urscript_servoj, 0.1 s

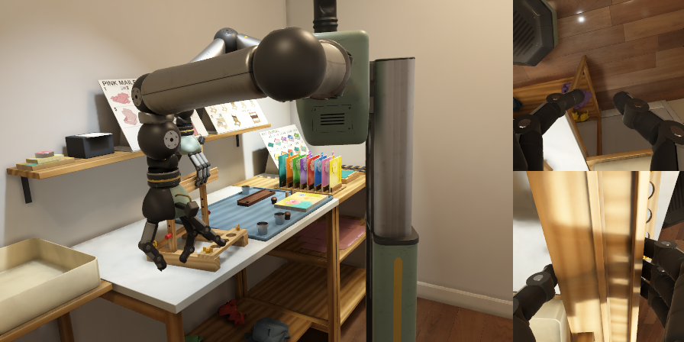R joints 115 22 -125 108 -60 15 10, 497 -114 258, -1 0 -100, -95 31 1, 70, tips 0 -46 144, 23 41 147, 0 41 147, -23 41 147. L joints 108 86 -114 121 -84 -2 -10, 376 443 234, 0 -1 -100, 70 71 -1, 28, tips 0 24 145, 23 -101 131, 0 -22 146, -23 -100 131. Torso joints 858. Base. Camera 109 1160 560, 13 -97 -21, -99 -12 -6
servoj([2.0088, 0.3875, -2.1818, 1.8813, -1.0414, 0.2665, 0.1782]) # right
rq_move(114) # right
set_thumb([0.000, -0.046, 0.144]) # right
set_index([0.023, 0.041, 0.147]) # right
set_middle([0.000, 0.041, 0.147]) # right
set_ring([-0.023, 0.041, 0.147]) # right
servoj([1.8905, 1.4946, -1.9981, 2.1082, -1.4581, -0.0315, -0.1738]) # left
rq_move(199) # left
set_thumb([0.000, 0.024, 0.145]) # left
set_index([0.023, -0.101, 0.131]) # left
set_middle([0.000, -0.022, 0.146]) # left
set_ring([-0.023, -0.100, 0.131]) # left
set_torso([0.858])
set_base([0.000, 0.000, 0.0000])

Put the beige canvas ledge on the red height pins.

servoj([1.9140, 0.3651, -2.2218, 1.8446, -0.9876, 0.1818, 0.1663]) # right
rq_move(143) # right
set_thumb([0.000, -0.011, 0.138]) # right
set_index([0.023, 0.023, 0.144]) # right
set_middle([0.000, 0.022, 0.143]) # right
set_ring([-0.023, 0.022, 0.144]) # right
servoj([1.8916, 1.4957, -1.9971, 2.1091, -1.4600, -0.0304, -0.1737]) # left
rq_move(197) # left
set_index([0.023, -0.104, 0.128]) # left
set_ring([-0.023, -0.103, 0.129]) # left
set_base([0.000, 0.000, 0.0004])
